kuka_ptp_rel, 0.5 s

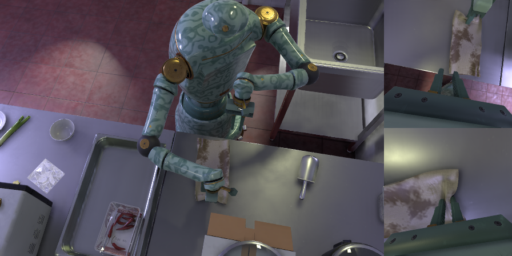R joints 73 54 -59 91 113 -118 22, 544 -357 14, -1 -1 -100, 76 -65 0, 14. L joints 98 0 -79 114 101 -111 101, 397 -124 145, 30 -33 -90, -71 -71 2, 22. Torso joints 218. Camera 859 -616 1409, -40 24 -89, 56 83 -3

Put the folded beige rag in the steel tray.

R: PTP_REL {A1 -0.18, A2 0.09, A3 0.10, A4 0.09, A5 0.01, A6 0.25, A7 -0.14}
R: GRIP(11.5)
L: PTP_REL {A1 0.70, A2 3.40, A3 1.92, A4 1.13, A5 2.02, A6 -0.36, A7 -2.21}
